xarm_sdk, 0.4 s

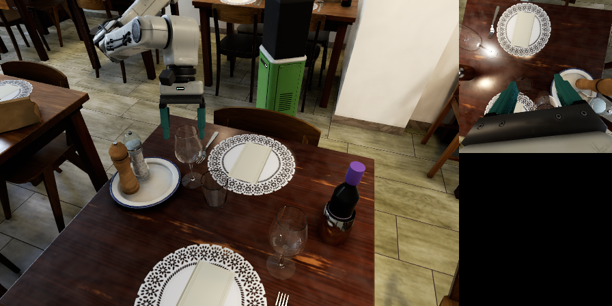R 423 618 258, 11 44 -89, 97 -24 0, 74. Camera 449 1183 694, -18 -72 -67, -97 24 -1
arm.set_servo_cartesian([423.0, 617.7, 257.7, 179.9, -27.3, 76.1])
arm.set_gripper_position(670)

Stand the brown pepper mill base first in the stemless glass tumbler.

arm.set_servo_cartesian([515.2, 572.7, 249.4, 180.1, -18.2, 67.8])
